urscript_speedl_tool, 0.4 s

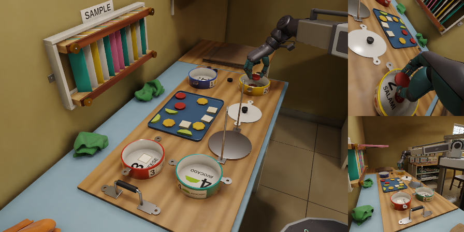R 340 546 1059, 0 100 -1, -100 0 -10, 34, tips 15 20 122, 24 68 123, 7 69 123, -8 29 66, -17 31 59. Base. Camera 640, -1 58 81, 100 2 0

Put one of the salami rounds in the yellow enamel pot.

speedl(in_tool([-0.049, -0.030, 0.010, 0.00, 0.00, 0.04]), a=5)
rq_move(204)
set_thumb([0.000, 0.000, 0.000])
set_index([0.000, 0.000, 0.000])
set_middle([0.000, 0.000, 0.000])
set_ring([0.000, 0.000, 0.000])
set_little([0.000, 0.000, 0.000])
set_base([0.000, 0.000, 0.000])
